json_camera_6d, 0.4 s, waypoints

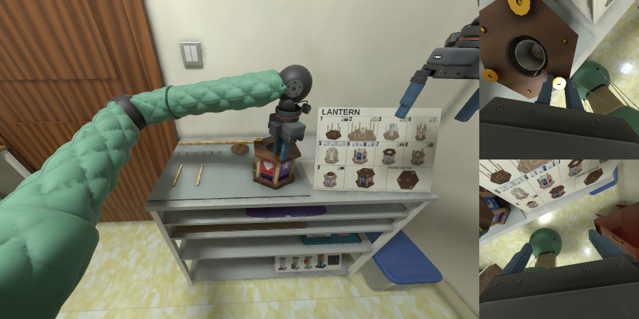R 430 -102 357, 0 81 58, 99 9 -14, 110. L 133 -18 521, 0 81 59, 39 54 -74, 23. Base. Camera 448, 0 -81 -59
{"right": {"position": [0.430, -0.102, 0.357], "rotation": [0.164, -0.576, 0.800, 0.986, 0.092, -0.136], "gripper": 0.110}, "left": {"position": [0.133, -0.018, 0.521], "rotation": [0.920, -0.232, 0.316, 0.392, 0.543, -0.742], "gripper": 0.023}, "base": [0.000, 0.000, 0.000]}

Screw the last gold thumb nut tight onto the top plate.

{"right": {"position": [0.430, -0.103, 0.356], "rotation": [0.164, -0.577, 0.800, 0.986, 0.093, -0.136], "gripper": 0.110}, "left": {"position": [0.133, -0.019, 0.520], "rotation": [0.921, -0.229, 0.316, 0.390, 0.543, -0.743], "gripper": 0.038}, "base": [0.000, 0.000, 0.000]}
